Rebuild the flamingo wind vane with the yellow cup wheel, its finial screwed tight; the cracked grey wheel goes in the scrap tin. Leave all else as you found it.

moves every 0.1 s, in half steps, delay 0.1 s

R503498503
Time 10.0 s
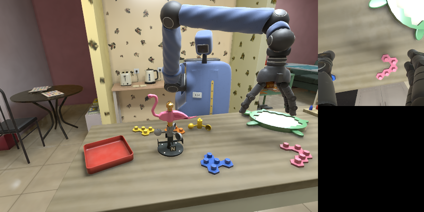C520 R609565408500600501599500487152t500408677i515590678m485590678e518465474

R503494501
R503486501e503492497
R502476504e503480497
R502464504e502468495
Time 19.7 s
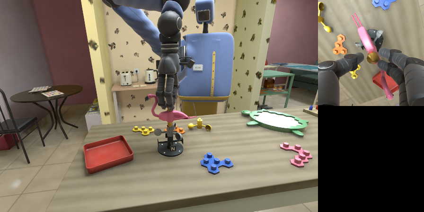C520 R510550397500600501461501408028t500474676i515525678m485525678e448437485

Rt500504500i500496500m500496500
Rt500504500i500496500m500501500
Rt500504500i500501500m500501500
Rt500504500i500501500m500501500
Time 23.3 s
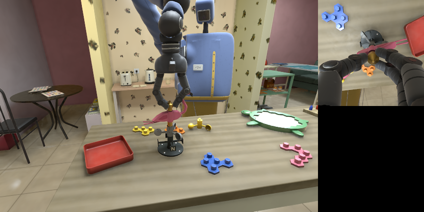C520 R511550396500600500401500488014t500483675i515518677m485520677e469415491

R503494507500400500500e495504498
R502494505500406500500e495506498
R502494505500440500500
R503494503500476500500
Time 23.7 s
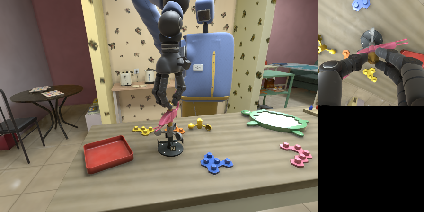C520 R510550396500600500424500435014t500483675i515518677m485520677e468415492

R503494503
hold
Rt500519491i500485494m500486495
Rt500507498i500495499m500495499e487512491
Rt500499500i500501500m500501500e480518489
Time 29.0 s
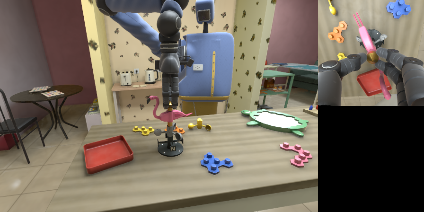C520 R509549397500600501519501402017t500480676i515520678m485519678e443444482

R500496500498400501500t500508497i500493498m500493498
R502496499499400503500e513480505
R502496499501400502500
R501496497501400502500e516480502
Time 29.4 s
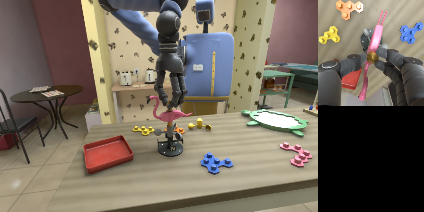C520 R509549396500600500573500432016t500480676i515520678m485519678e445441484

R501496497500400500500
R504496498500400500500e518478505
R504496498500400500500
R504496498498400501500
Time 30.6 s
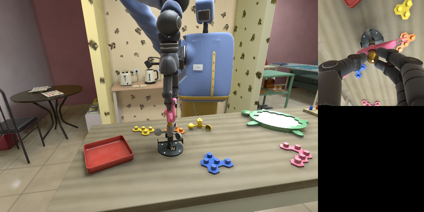C520 R509549395500600500510500600016t500481676i515520678m485519678e458424488

R508496503500396500500
R508496503498396501500e532474507
R509496505498398501500
R507494506498398501500
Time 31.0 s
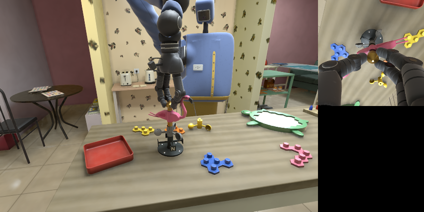C520 R510549395501600500438500579016t500481676i515520678m485519678e465418490

R506496504500400500500e509496500
R504496505500400500500e497504497
R502496505500400500500e492506497
R502496505500400500500e494504496
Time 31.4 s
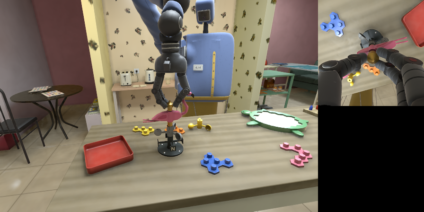C520 R510549396500600501402500518016t500481676i515520678m485519678e469415492

R502496505500400500500e495506498
R502496505500402500500e495506498
R502496505500410500500e495506498
R503496503500442500500
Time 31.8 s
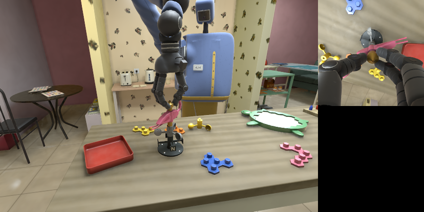C520 R510549396500600500419501441016t500481676i515520678m485519678e468415492

hold
hold
hold
R503496503500500500500t500504499i500496499m500496499e487512491
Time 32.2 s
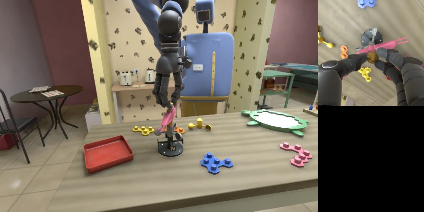C520 R510549397500600501431501428016t500481676i515520678m485519678e468415492

Rt500501500i500499500m500499500e480518489
Rt500498500i500501500m500501500e479522488
R503498501t500497500i500503500m500503500e480522489
Rt500496500i500504500m500504500e482522489
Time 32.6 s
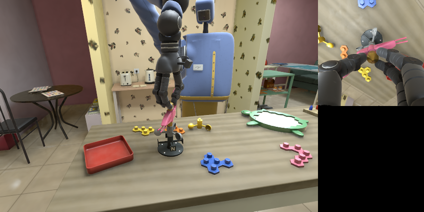C520 R510549397500600501431501428018t500479676i515521679m485520678e465417492

R503498501500508500500e476528485
R504498500500542500500m500503500e454550477
R503498501500580500500t500499500
R503500501500602500500t500499500
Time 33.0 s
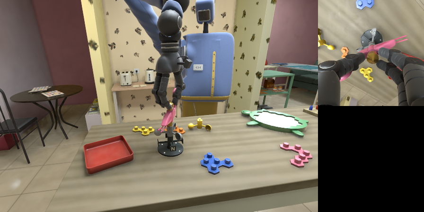C520 R510549396501600500423501437026t500476676i515525679m485524678e459423489

R504498500500606500500t500499500
R507496501500604500500t500499500
R504498500500604500500
R503498501500604500500e483530486
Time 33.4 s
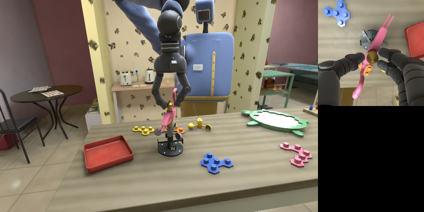C520 R510549396501600500400501506028t500475676i515525679m485525678e452431487

R500498500500602500500
R502496499500600500500
R503498501500600500500e485528487
R501498502500600500500
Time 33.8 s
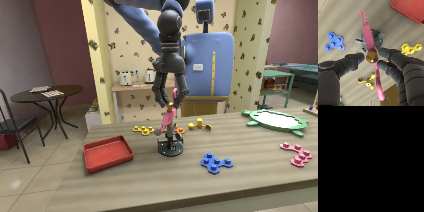C520 R510549395501600500431501572028t500474676i515525679m485525678e448436485

R501496502500600500500
R501498502500600500500e488526488
R501498502500600500500
R501496502500600500500
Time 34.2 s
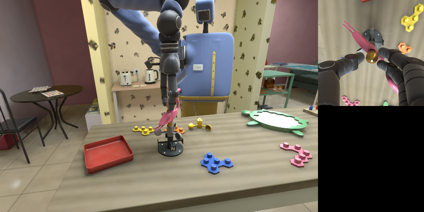C520 R510549395500600500496500600028t500474676i515525679m485525678e445441483

R502498504500600500500e489524490
R502498504500600500500
R502498504500600500500
R502498504500600500500e491524491
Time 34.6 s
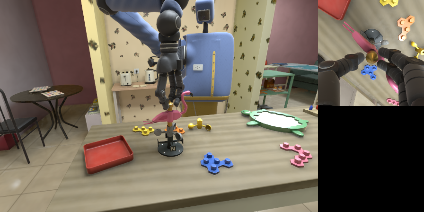C520 R509549395500600500564500577028t500474676i515525679m485525678e443445481

R502496504500598500500
R502496505500598500500e492520493
R502498505500594500500e499504498
R502498505500594500500e506488504
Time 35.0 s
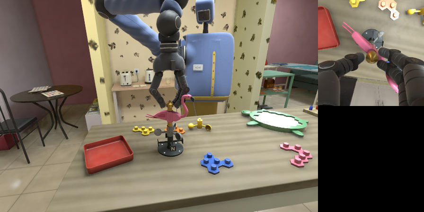C520 R509549396500600500599500516028t500474676i515525679m485525678e441450480

R504496505500596500500
R504496505500598500500e493514494
R503498503500596500500e493514494
R503498503500594500500e503492503
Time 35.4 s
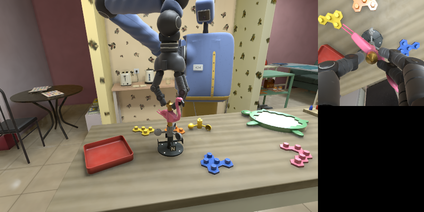C520 R509549396500600500586500449028t500474676i515525679m485525678e441449480

R504498505500594500500e503494503
R506496504498596501500
R506498504498598501500e490520493
R503498503499596498500
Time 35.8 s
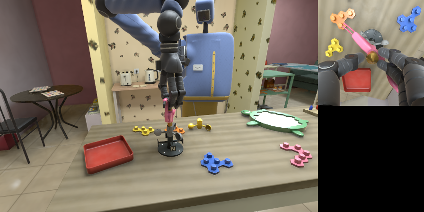C520 R509549397500600500533500406028t500474676i515525679m485525678e442449481

R503498503499594498500e493516494
R505498502500572500500t500505500i500494499m500494499e504496500
R507496501500536500500e511482504
R505494502500510500500t500505500i500494500m500495500
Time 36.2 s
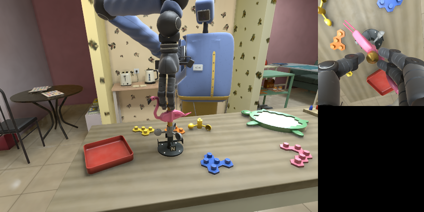C520 R509550396500600500470500405026t500475676i515524679m485524678e441450480

Rt500505500i500495500m500501500
Rt500501499i500499499m500498499
Rt500504498i500496498m500495498
Rt500506497i500495498m500493498
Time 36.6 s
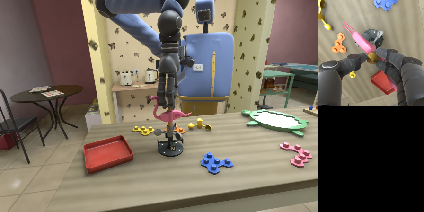C520 R510549396500600501466501406019t500479677i515520679m485522678e442448481

R503496503500478500500m500495499e509482505
R502496504500440500500
R500496504498412501500e513474509
R499496503498402501500t500507498i500495498m500495498
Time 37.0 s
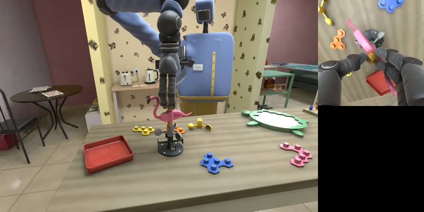C520 R510549396500600501485501401017t500480676i515519678m485520678e443445482

R501496502501400502500t500508498i500494498m500494498
R500496500501398502500t500509497i500493497m500493497e514482502
R500496500500398500500t500508497m500493498
R500496500500400500500i500493498e514480507
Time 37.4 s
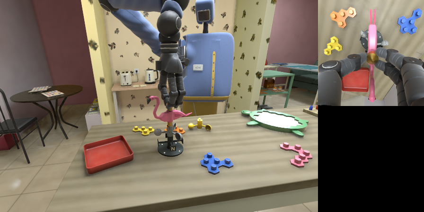C520 R509549396500600500554500416017t500480676i515519678m485520678e446440484

R500496500500400500500
R502496499501400502500e517478503
R504496498501400502500
R504496498498400501500e520478504
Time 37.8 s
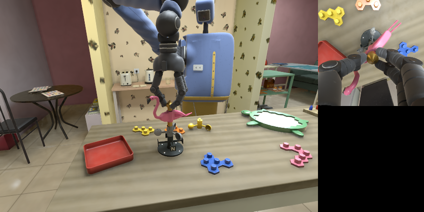C520 R509549396500600500596500473016t500480676i515519678m485520678e449435485

R504496498498400501500
R504496498500400500500e522478505
R504496498501398502500
R506496499500396500500
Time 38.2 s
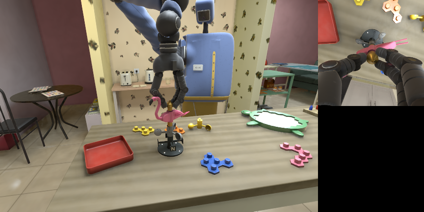C520 R509549395500600500590500544016t500480676i515519678m485519678e453430487

R506496499498396501500e522476505
R504496500498396501500
R507496501498396501500e531472506
R507496501500394500500
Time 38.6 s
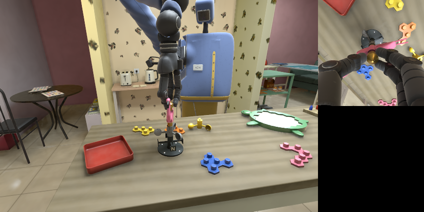C520 R509549395500600500536500593016t500480676i515519678m485519678e458424489

R507496501501394502500
R508496503498396501500e533476505
R506496504498396501500
R506496504498396501500e519488503
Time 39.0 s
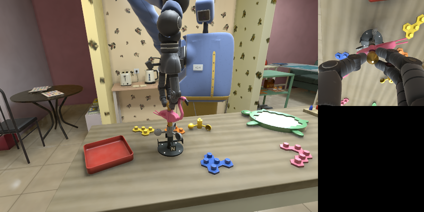C520 R510549395500600500461500592016t500480676i515519678m485519678e465418490

R506496504500398500500e505500496
R504496505500400500500e498504495
R504496505500400500500e496504495
R504496505500400500500e497506497
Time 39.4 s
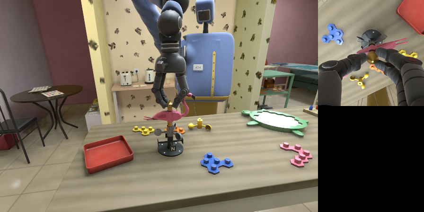C520 R510549395500600500409500542016t500480676i515519678m485519678e468415491

R502496505500400500500e497506497
R502496505498400501500e497506497
R502496505498400501500e496504495
R502496505501402502500e496506495
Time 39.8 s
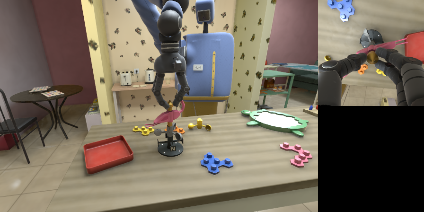C520 R510549396500600500404500471016t500480676i515519678m485519678e468415492

R502494504501430502500e492510493
R503490503500468500500
R503488503500492500500e489510494
Re493508494
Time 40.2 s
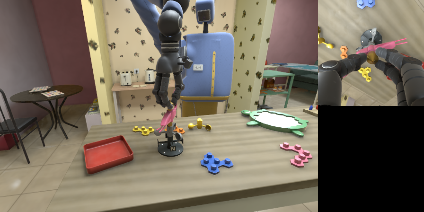C520 R510549396500600500430500428016t500480676i515519678m485519678e467416492

hold
R503490503
Rt500507497i500494497
Rt500503499i500497499m500497499
R503492503t500499500i500501500m500501500e488514492
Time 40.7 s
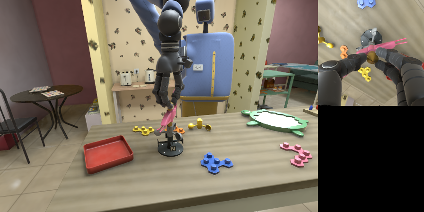C520 R510549396500600500430500428017t500480676i515519678m485520678e466417492

R503494503t500498500i500502500m500502500e480522489
Rt500497500i500503500m500503500e479524488
R503500501t500496500i500503500m500503500e483522486
R501502502500502500500i500503500e483522486
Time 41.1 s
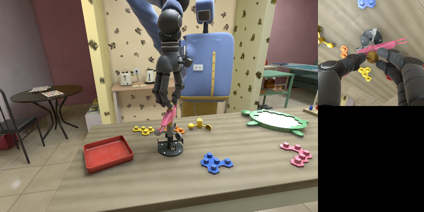C520 R510548396500600500430500428022t500477676i515522678m485523678e463419491

R503502501500530500500e478526486
R503500503500570500500t500499500
R504498500500596500500
R504496500500604500500
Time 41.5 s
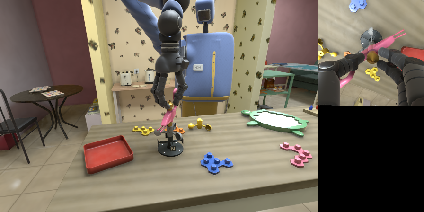C520 R510549396500600500411500454027t500475677i515524678m485524679e458424489

R504498500500604500500e477532484
R504498500500604500500
R503498501500604500500
R501498502500606500500e479532488
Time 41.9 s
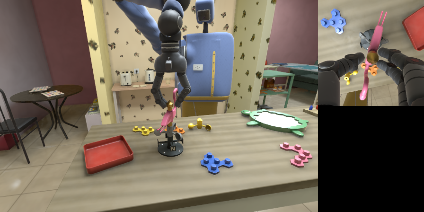C520 R510549396500600500404500528027t500474677i515525678m485524679e453430487

R501498502500606500500
R502496499500602500500
R502496499500600500500e483528488
R503498501500600500500
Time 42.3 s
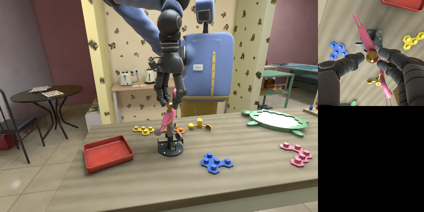C520 R510549395501600500457500590027t500474677i515525678m485524679e448437484

R503496501498600501500e487524491
R501498502498600501500
R499498503500600500500
R500498504500600500500e487524491
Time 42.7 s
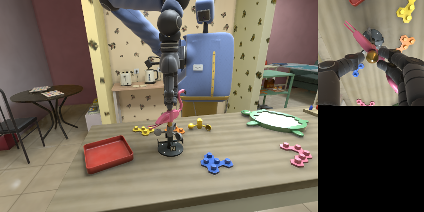C520 R510549395500600499520501598027t500474677i515525678m485524679e446441483

R502498504500600500500
R503496503500600500500
R502498504500600500500e490524492
R502498504500600500500
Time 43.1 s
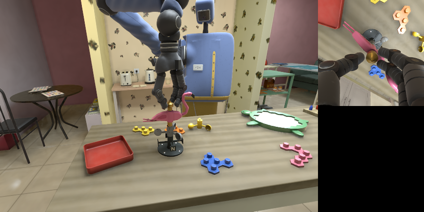C520 R509549395500600500580500560027t500474677i515525678m485524679e443445481

R502496505500600500500e490520493
R502496505499600498500
R502498505499598498500e494512496
R502498505500596500500e505492502
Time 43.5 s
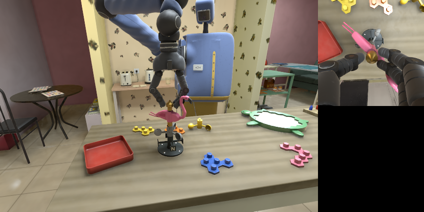C520 R509549396500600500600500492027t500474677i515525678m485524679e441449481

R504496505500594500500e506492499
R506496504500592500500
R503498503500592500500e492520493
R502500504500592500500e498508496
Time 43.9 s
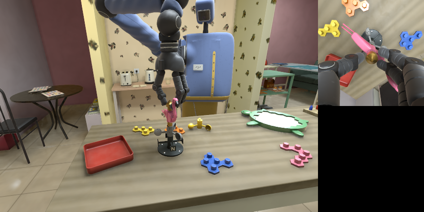C520 R509549396500600500572500431027t500474677i515525678m485524679e441448481

R503498503500592500500e499504498
R506496504500592500500e499504498
R506496504500592500500e505490502
R506496504498592501500e503492503
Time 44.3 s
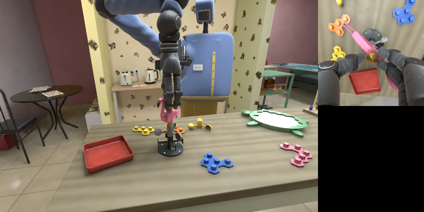C520 R509549396500600501513501401027t500474677i515525678m485524679e441449480

R505496502498582501500t500505500i500494500m500494500
R503498503499552498500e497506499
Rt500505500i500494500m500494500
Rt500505500i500499499m500499499e505492502
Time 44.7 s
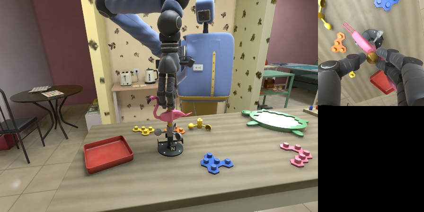C520 R510549396500600500466500406019t500478677i515520679m485520679e442447481

Rt500503499i500497499m500497499
Rt500506498i500494498m500494498
Rt500509496i500491497m500490497
R503496501500492500500t500505498i500493498m500493498e507490501
